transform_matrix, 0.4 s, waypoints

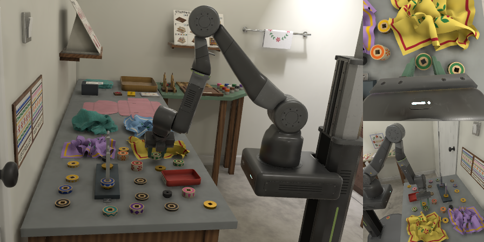R 510 -157 37, 9 -53 -84, -99 -16 0, 43. Base. Camera 530 1231 592, -8 -96 -28, -100 6 8
matrix: 0.139 -0.987 0.087 0.510 -0.831 -0.164 -0.532 -0.157 0.539 0.001 -0.843 0.037; gripper: 0.043
base: 0.000 0.000 0.000

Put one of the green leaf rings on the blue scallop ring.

matrix: -0.018 -1.000 -0.011 0.571 -0.838 0.021 -0.545 -0.053 0.545 0.000 -0.839 0.121; gripper: 0.033
